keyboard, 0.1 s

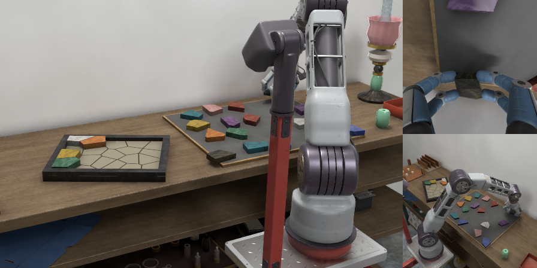R 268 586 1797, -20 95 24, -78 0 -63, 31, tips 19 -29 131, 18 18 130, -18 28 131, -18 -28 131. Camera 620, 0 38 93, 100 -1 0

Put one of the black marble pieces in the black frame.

> x15
